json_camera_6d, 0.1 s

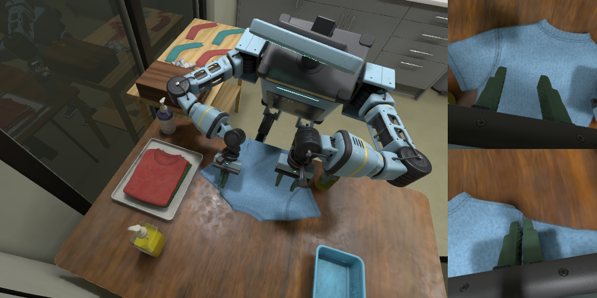R -9 147 927, -25 91 32, -94 -31 16, 5. L 215 126 782, -11 69 72, -93 -32 16, 42. Base. Camera 871, 4 -57 -82
{"right": {"position": [-0.009, 0.147, 0.927], "rotation": [-0.247, 0.258, -0.934, -0.936, -0.313, 0.161], "gripper": 0.005}, "left": {"position": [0.215, 0.126, 0.782], "rotation": [-0.343, 0.651, -0.677, -0.933, -0.320, 0.165], "gripper": 0.042}, "base": [0.000, 0.000, 0.000]}

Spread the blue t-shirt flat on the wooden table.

{"right": {"position": [-0.007, 0.144, 0.929], "rotation": [-0.247, 0.258, -0.934, -0.936, -0.314, 0.160], "gripper": 0.007}, "left": {"position": [0.215, 0.126, 0.782], "rotation": [-0.343, 0.651, -0.677, -0.933, -0.320, 0.165], "gripper": 0.042}, "base": [0.004, -0.001, 0.000]}
